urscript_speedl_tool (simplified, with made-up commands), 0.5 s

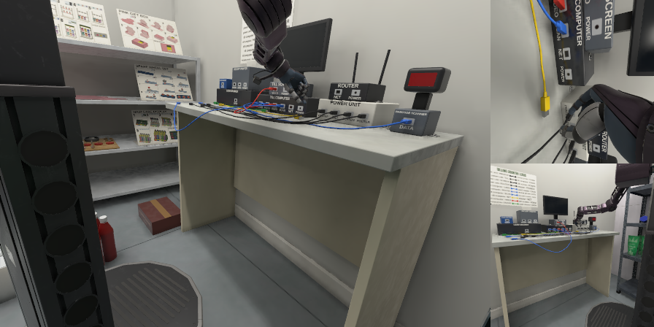R 198 25 806, 50 77 -40, 62 1 79, 13, tips 13 21 104, 13 57 105, 5 37 62, -9 33 56, -18 33 50. Base. Camera 939, 2 31 95, 100 -6 0

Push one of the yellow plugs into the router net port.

speedl(in_tool([0.066, 0.027, 0.002, 0.30, 0.00, 0.36]), a=5)
rq_move(213)
set_thumb([0.000, 0.000, 0.000])
set_index([0.000, 0.000, 0.000])
set_middle([0.000, 0.000, 0.000])
set_ring([0.000, 0.000, 0.000])
set_little([0.000, 0.000, 0.000])
set_base([0.000, 0.000, 0.000])
